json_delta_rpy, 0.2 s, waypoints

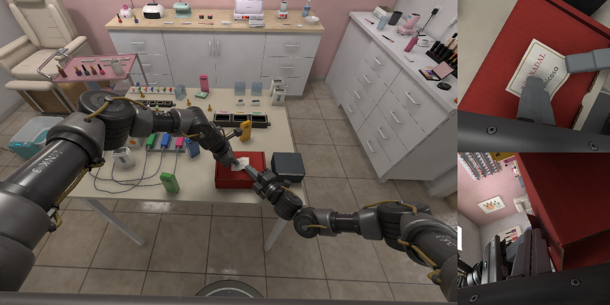R 574 -69 91, 80 58 -14, -17 0 -99, 0. L 606 -19 89, 14 -45 -88, -96 -28 0, 0. Base. Camera 125 2 743, 63 1 -78, 2 -100 0

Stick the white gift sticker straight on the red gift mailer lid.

{"right": {"position": {"x": 1.2, "y": -1.0, "z": 0.8}, "rotation": {"roll": 0.0, "pitch": 0.0, "yaw": -0.1}, "grip": 0.11}, "left": {"position": {"x": -0.8, "y": 0.0, "z": -5.1}, "rotation": {"roll": 0.2, "pitch": 0.3, "yaw": 0.0}}}
